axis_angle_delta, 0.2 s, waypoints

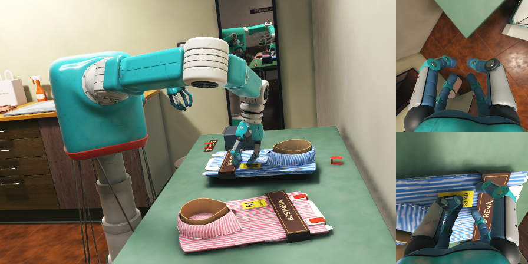R 375 -344 910, -16 10 -98, -19 97 13, 27, tips 0 -6 124, 38 0 123, 0 34 123, -7 0 124. L 384 260 990, 36 -2 -93, -51 -84 -18, 28, tips 0 21 123, 21 0 123, 0 -21 123, -21 0 123. Base. Camera -57 -1265 1302, 29 92 -27, 93 -33 -13

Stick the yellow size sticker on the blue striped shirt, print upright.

right position: 0.0 0.0 -0.1; rotation: 0.63 0.77 0.07 0.1; gripper: 2.9; thumb: 0.0 0.2 -0.1; index: 0.0 0.0 0.0; middle: 0.0 0.4 0.0; ring: 0.2 0.0 -0.1
left position: 0.0 0.0 0.0; gripper: 2.8; thumb: 0.0 0.0 0.0; index: 0.0 0.0 0.0; middle: 0.0 0.0 0.0; ring: 0.0 0.0 0.0
base: 0.0 0.0 0.0
